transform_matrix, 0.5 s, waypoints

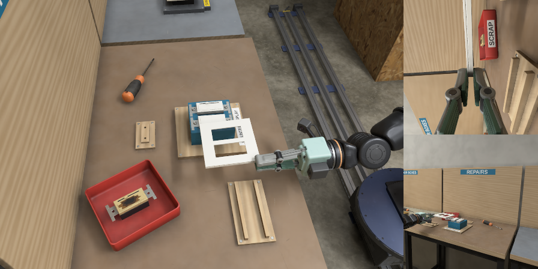R 772 168 93, 100 0 -5, -5 0 -100, 7. Base. Camera 944 572 700, -7 -63 -77, -99 11 0
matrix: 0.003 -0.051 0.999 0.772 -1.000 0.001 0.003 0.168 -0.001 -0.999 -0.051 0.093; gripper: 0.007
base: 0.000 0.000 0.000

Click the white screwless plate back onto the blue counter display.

matrix: -0.001 -0.007 1.000 0.797 -1.000 -0.003 -0.001 0.065 0.003 -1.000 -0.007 0.087; gripper: 0.000
